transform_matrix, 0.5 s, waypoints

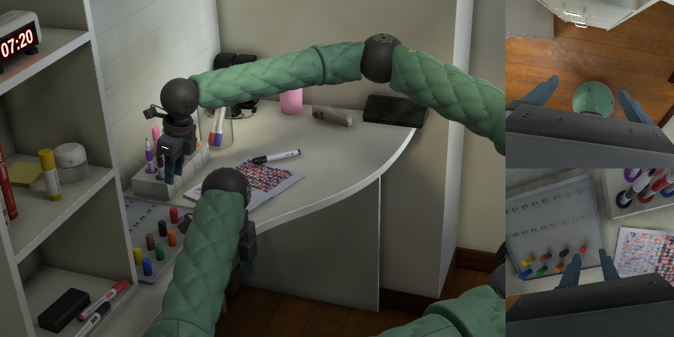R 945 -130 873, 21 1 -98, 7 -100 0, 34. L 613 188 865, 0 0 -100, 0 -100 0, 110. Base. Camera 9 1191 1768, 42 -77 -49, -89 -45 -7
right matrix: 0.976 0.066 0.208 0.945 0.065 -0.998 0.012 -0.130 0.208 0.001 -0.978 0.873; gripper: 0.034
left matrix: 1.000 0.000 -0.002 0.613 0.000 -1.000 0.001 0.188 -0.002 -0.001 -1.000 0.865; gripper: 0.110
base: 0.000 0.000 0.000

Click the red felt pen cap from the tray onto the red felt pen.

right matrix: 0.977 0.067 0.204 0.932 0.066 -0.998 0.015 -0.107 0.205 -0.001 -0.979 0.820
left matrix: 1.000 0.000 -0.002 0.613 0.000 -1.000 0.002 0.188 -0.002 -0.002 -1.000 0.865
